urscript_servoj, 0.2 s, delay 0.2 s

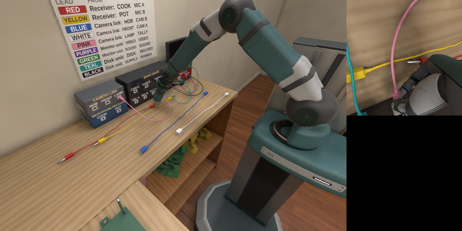R joints 89 46 94 4 -120, 37 -664 43, -51 -72 -48, 69 -1 -72, 2, tips 16 35 125, 16 57 126, 7 45 63. Torso joints 650. Base. Camera 600 -39 540, -59 -52 -62, -66 75 0
servoj([1.5502, 0.8049, 1.6444, 0.0767, -2.0959])
rq_move(251)
set_thumb([0.016, 0.035, 0.125])
set_index([0.016, 0.057, 0.126])
set_middle([0.007, 0.045, 0.063])
set_torso([0.650])
set_base([0.000, 0.000, 0.0000])

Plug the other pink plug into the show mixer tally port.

servoj([1.5479, 0.8245, 1.5960, 0.1381, -2.1072])
rq_move(255)
set_thumb([0.016, 0.041, 0.123])
set_index([0.017, 0.052, 0.124])
set_middle([0.007, 0.044, 0.065])
set_base([0.000, 0.000, -0.0001])
